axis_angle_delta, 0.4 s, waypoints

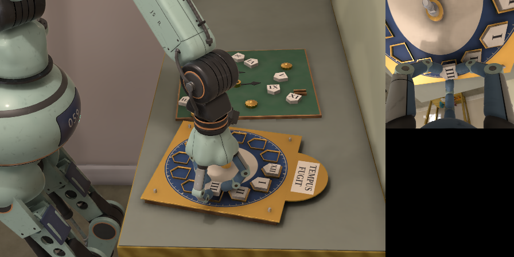R 461 -299 32, -1 0 -100, 66 -75 -1, 27, tips 0 -23 132, 19 10 132, -17 10 132. Base. Camera 597 -1147 781, -16 80 -57, 99 16 -5

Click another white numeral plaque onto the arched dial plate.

position: 0.0 0.1 -0.8; rotation: 0.00 0.00 -1.00 0.5; gripper: 1.2; thumb: 0.0 0.9 -0.5; index: -0.8 -1.0 -0.7; middle: 0.6 -0.6 -0.4
base: 0.0 0.0 0.0
